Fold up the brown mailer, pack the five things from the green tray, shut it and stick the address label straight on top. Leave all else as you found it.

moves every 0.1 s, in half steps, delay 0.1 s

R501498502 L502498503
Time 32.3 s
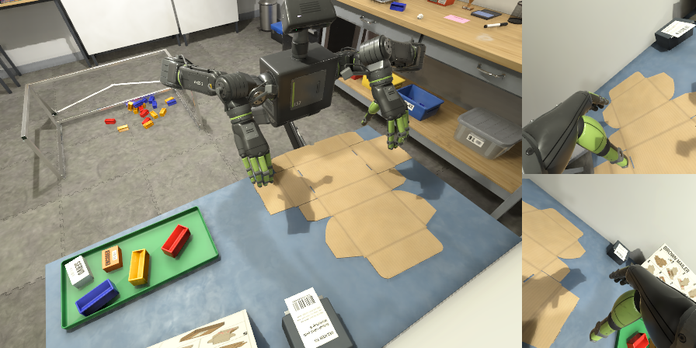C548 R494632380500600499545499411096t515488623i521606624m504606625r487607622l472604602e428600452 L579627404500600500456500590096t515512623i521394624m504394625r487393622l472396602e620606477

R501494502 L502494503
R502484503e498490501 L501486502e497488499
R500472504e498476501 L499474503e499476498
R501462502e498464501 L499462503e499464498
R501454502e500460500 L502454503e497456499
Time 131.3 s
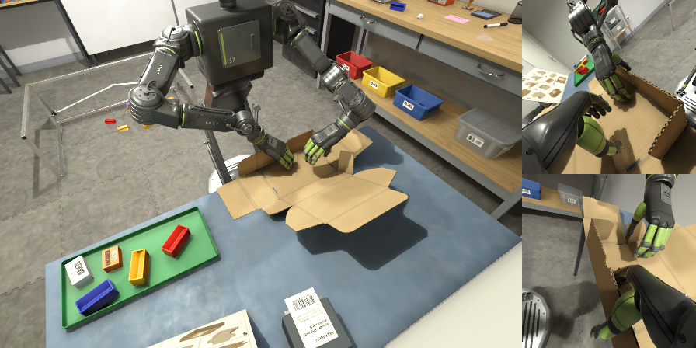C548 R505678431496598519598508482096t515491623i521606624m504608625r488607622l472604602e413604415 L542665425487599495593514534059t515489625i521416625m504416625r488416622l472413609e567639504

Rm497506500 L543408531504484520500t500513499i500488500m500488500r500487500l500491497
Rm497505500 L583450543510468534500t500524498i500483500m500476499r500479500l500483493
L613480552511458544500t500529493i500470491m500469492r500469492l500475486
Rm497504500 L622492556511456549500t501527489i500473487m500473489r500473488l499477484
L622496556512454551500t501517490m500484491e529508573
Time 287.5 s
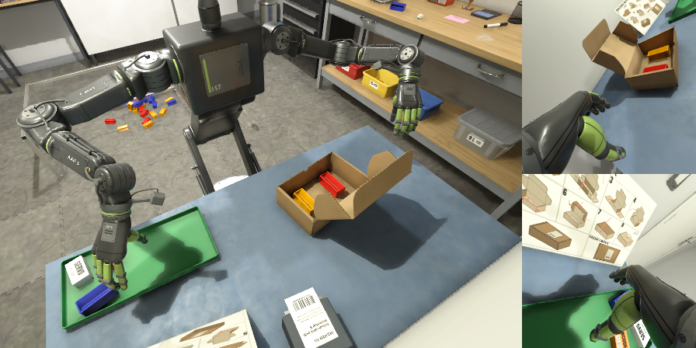C548 R412653317501600500476501403096t515488623i521606624m504606625r488607621l472604602e357598388 L609647438497598483517517597080t515501624i521406626m504405625r487405621l472404606e575624527

R396502448499564503500e517496481
R414530456498552501500
R436552467498538501500
R466542484501520502500
R491516496
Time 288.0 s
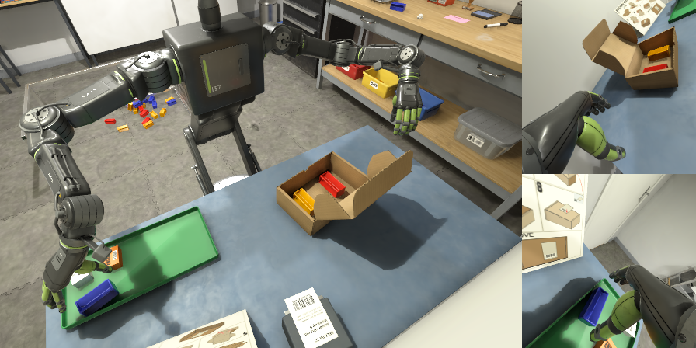C548 R387659304500600500430500428096t515488623i521606624m504606625r488607621l472604602e360599384 L609647438497598483517517597080t515501624i521406626m504405625r487405621l472404606e575624527

R501500502498500501500
hold
hold
hold
hold
R501498502
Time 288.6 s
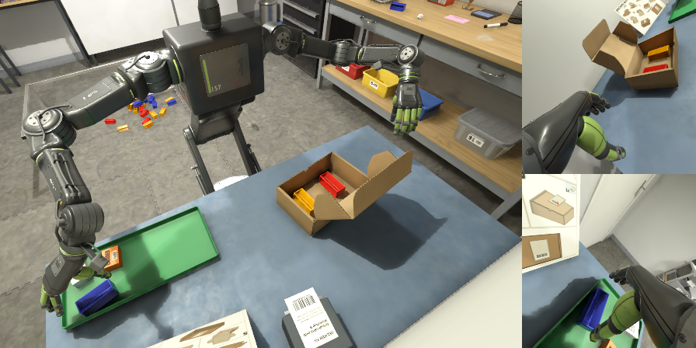C548 R386661303500600500428500430096t515488623i521606624m504606625r488607621l472604602e361600384 L609647438497598483517517597080t515501624i521406626m504405625r487405621l472404606e575624527

R503498501
hold
hold
R499498503
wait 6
Rt501495498i500506497m500503498r500501500
Rt499487494i500515492m500511494r500507496l500503498
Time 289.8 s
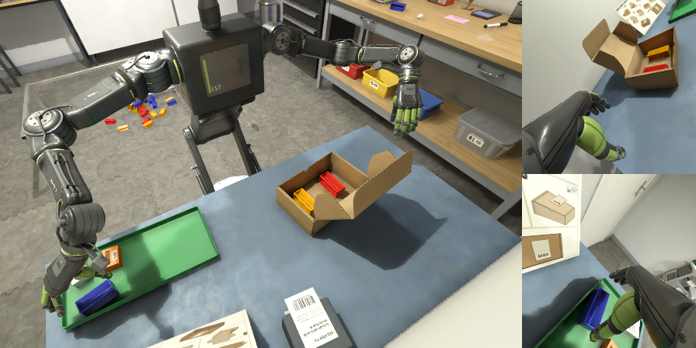C548 R386661303500600500429500430096t515488623i521606624m504606625r488607621l472604602e361600383 L609647438497598483517517597080t515501624i521406626m504405625r487405621l472404606e575624527

Rt498482489i500519488m500517489r500511493l499510492
Rt499482487i500519486m500516488r500518487l499514489
Rt499490491i500513489m500511491r500513490l499514487
Rt500495494i500508491m500508493r500508493l499509491
Rt501498497i500503496r500506495l498506493
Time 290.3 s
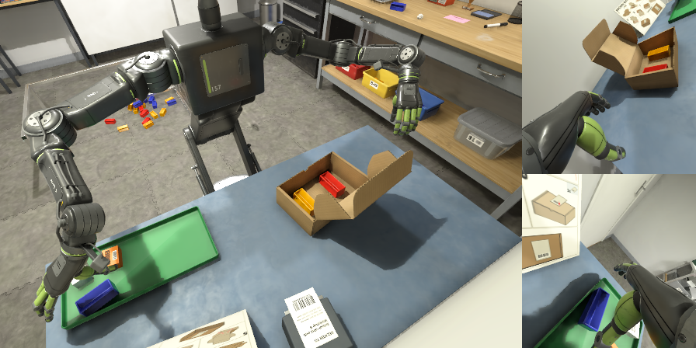C548 R386661303500600500429500430096t514466609i521627611m504626612r487625610l471619591e361600383 L609647438497598483517517597080t515501624i521406626m504405625r487405621l472404606e575624527

hold
R497500504t501506505i500486510m500490508r500490508l502491509
R496504509500498500500t501512510i500486511m500488510l502489511
R494512515i500487510m500489510r500488509l502488510
R497526511500498500500t500508506i500488508m500489508r500488508l500495504
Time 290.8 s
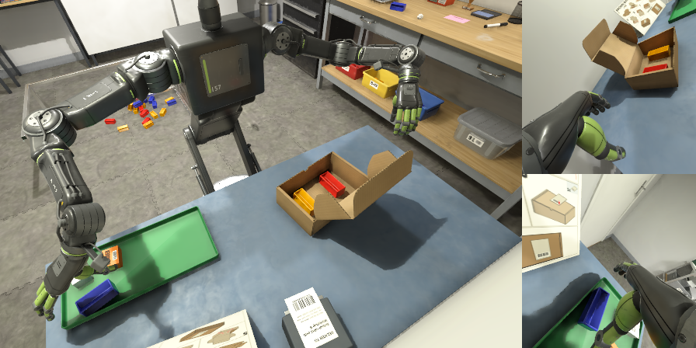C548 R386662304500600500429500430096t515470612i521620615m504622615r487621613l472614595e361600384 L609647438497598483517517597080t515501624i521406626m504405625r487405621l472404606e575624527

R497538504t500505503i500494504r500495503l500496503
R500542500t500504502i500494503m500494503r500495503
R500540500t500504502m500496502
R499534503t500506503
R497524504t500500499i500497501m500498501r500499501
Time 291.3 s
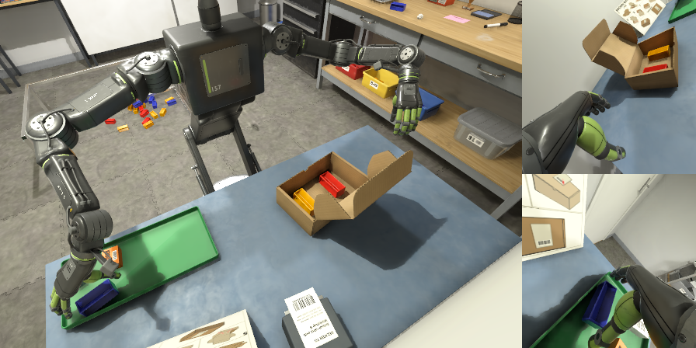C548 R386671305500600500430500429096t515480619i521609623m504610623r488611620l472607601e361603383 L609647438497598483517517597080t515501624i521406626m504405625r487405621l472404606e575624527

R499510503t500497498i500501500m500499500
Rt500502501i500499500
Rt500512504i500495501m500497500
Rt500505503i500492502m500492501r500490501l500492504
Rt500508503i500492501m500490501r500486501l500489506
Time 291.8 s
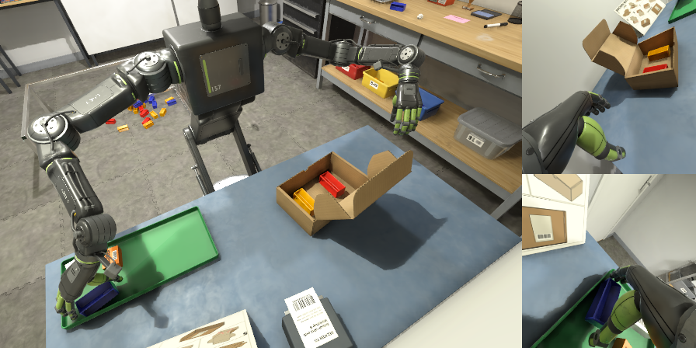C548 R386675305500600500429500429096t515486621i521605624m504607624r488610621l472607601e362604383 L609647438497598483517517597080t515501624i521406626m504405625r487405621l472404606e575624527

Rt500506502i500492501l500493504
Rt500508502i500494501m500494501r500495500
Rt500508500i500496500m500495500r500496500l500498501
Rt500505501i500497500m500499500r500495500l500495502
Rt500513502i500493501m500498500
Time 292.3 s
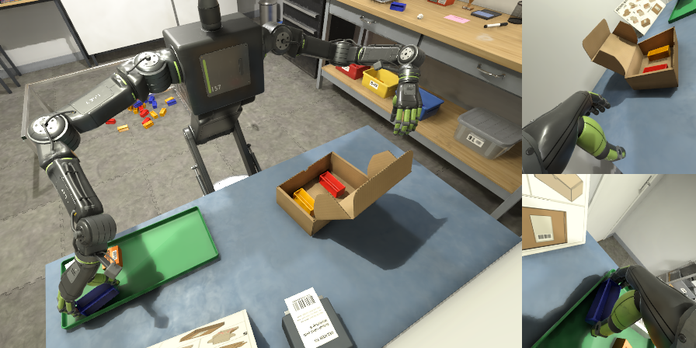C548 R386675305500600500430500429086t515494624i521596625m504596625r488595621l472597606e362604383 L609647438497598483517517597080t515501624i521406626m504405625r487405621l472404606e575624527

Rt500522502i500488501m500495500
Rt500524502i499487501m500494500r500497500
Rt500524501i499485501m500493500l500499500
Rm500492500r500496500
Rt501523501
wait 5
R498478501
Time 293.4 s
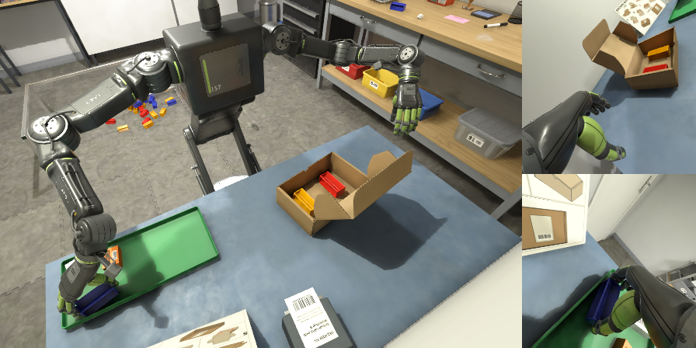C548 R386675305500600500430500429084t515497624i521596625m504596625r487591621l473592608e362604383 L609647438497598483517517597080t515501624i521406626m504405625r487405621l472404606e575624527

R499456503
R500422504t500523501r502497500
R508400507500498500500
R539410522500488500500
R574442539500480500500
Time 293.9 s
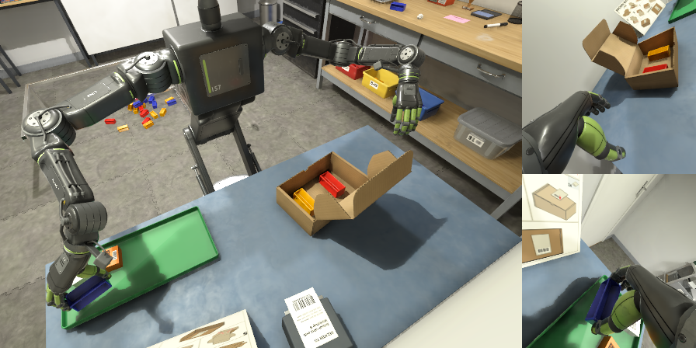C548 R386660305500600500430500429084t515497624i521596625m504596625r487591621l473592608e359600385 L609647438497598483517517597080t515501624i521406626m504405625r487405621l472404606e575624527

R596474550502476499500e507490492
R603492553502472499500
R604498556500472500500
R604498556500472500500
R606494555502472499500
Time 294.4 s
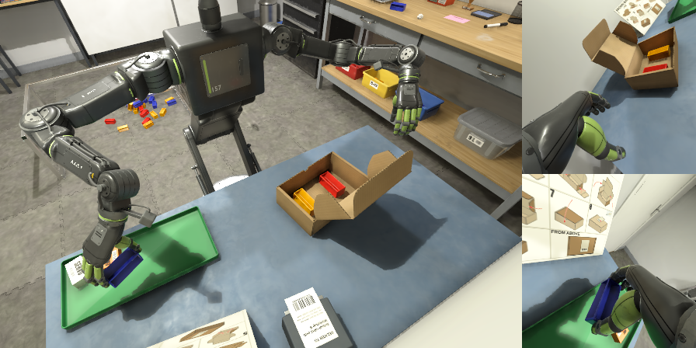C548 R411653318499600499448499415084t515497624i521596625m504596625r487591621l473592608e361598383 L609647438497598483517517597080t515501624i521406626m504405625r487405621l472404606e575624527

R606492555502472499500
R605492554502472499500e546500468
R606492551502472499500e556496464
R608492550501472497500
R608492550499472498500
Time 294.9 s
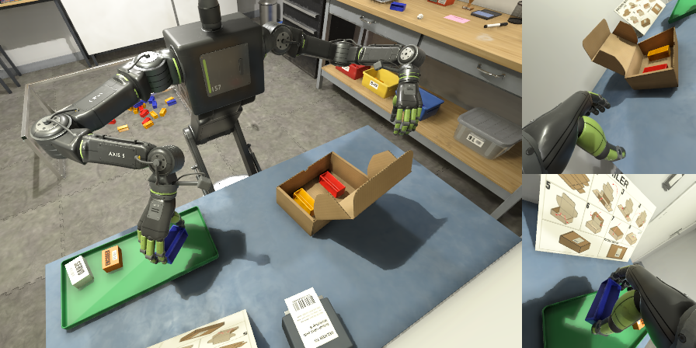C548 R440651332499600500472500404084t515497624i521596625m504596625r487591621l473592608e373599375 L609647438497598483517517597080t515501624i521406626m504405625r487405621l472404606e575624527

R605492549500472500500
R606490551502472499500
R602490556502472499500e582502475
R600492561502472499500e580496479
R599492564499472498500e587498484
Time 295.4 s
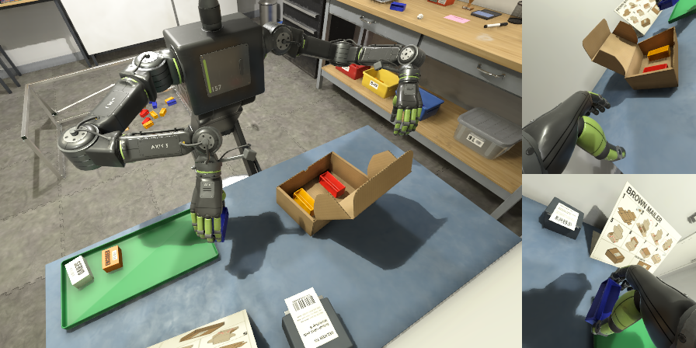C548 R469649346500600500498500400084t515497624i521596625m504596625r487591621l473592608e393601367 L609647438497598483517517597080t515501624i521406626m504405625r487405621l472404606e575624527

R598492562499472498500e590502489
R599494559502472499500e593500494
R601496558502472499500
R603496557499472498500
R603498557499472498500
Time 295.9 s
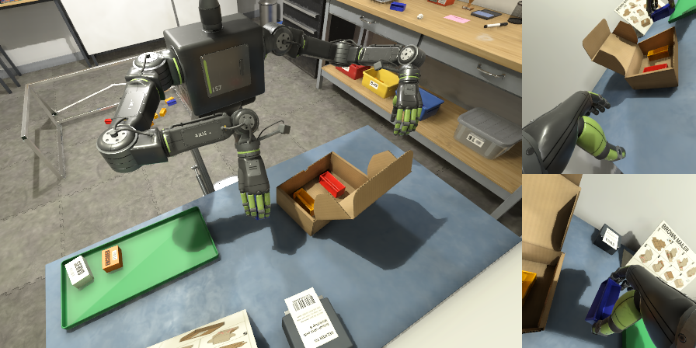C548 R497648363499600500524500403084t515497624i521596625m504596625r487591621l473592608e417601365 L609647438497598483517517597080t515501624i521406626m504405625r487405621l472404606e575624527

R599502559501472497500e593500519
R598504562501472497500e589502524
R597506563499472498500e590502530
R594512567500472500500e586508535
R591520561501472497500e581512539
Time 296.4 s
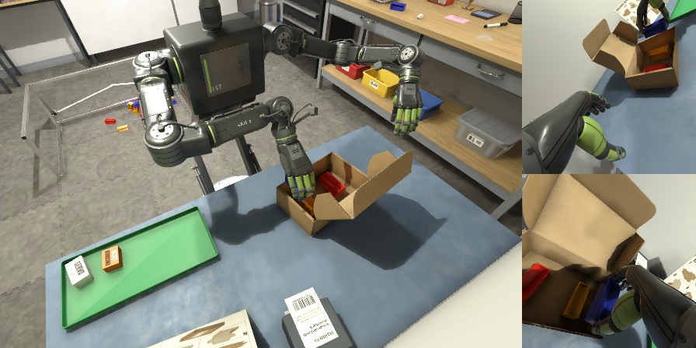C548 R524650379499600500548500412084t515497624i521596625m504596625r487591621l473592608e442602371 L609647438497598483517517597080t515501624i521406626m504405625r487405621l472404606e575624527

R582538553501476497500e571522541
R555570529499484498500e546540534
R526596506e523552524
R507586496501498497500e506548515
R498560497e503532510
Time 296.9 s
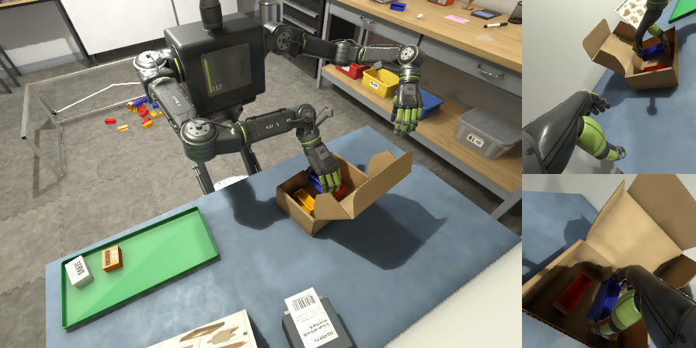C548 R543665390499600500563501422084t515497624i521596625m504596625r487591621l473592608e456609380 L609647438497598483517517597080t515501624i521406626m504405625r487405621l472404606e575624527

R496538497
R496524500t499517501i499488501m499494500l500499501
R497510502t500506501i500496501m500498500r500499500l500500501
Rt500499500i500501500m500501500r500501500l500501500
R497498499t500497500i500503500m500503500r500504500l500503499
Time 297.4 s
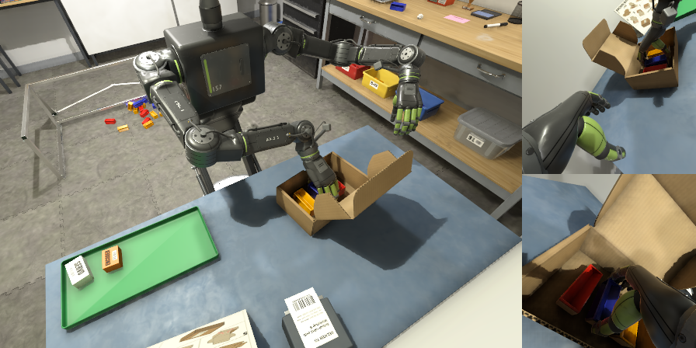C548 R543675389500600500563500423085t515496624i521596625m504596625r487591621l473592608e456615381 L609647438497598483517517597080t515501624i521406626m504405625r487405621l472404606e575624527

Rt500496500i500505500m500505500r500506500l500506498
Rt500494499i500505500m500508500r500514500l500510495
Rt500496499i500505499m500506500r500511500l500508496
Rt500499500m500503500l499507496
hold
